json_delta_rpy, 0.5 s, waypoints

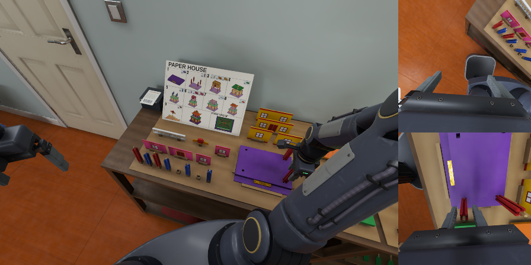R 239 -447 102, 0 0 -100, 84 -55 0, 36. L 324 277 362, 0 0 -100, 0 -100 0, 110. Base. Camera 44 -22 726, 60 -18 -78, -29 -96 0

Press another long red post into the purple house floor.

{"right": {"position": {"x": 0.5, "y": -0.5, "z": 41.0}, "rotation": {"roll": 0.1, "pitch": 0.1, "yaw": 0.0}}, "left": {"position": {"x": 0.3, "y": 0.9, "z": -0.3}}}
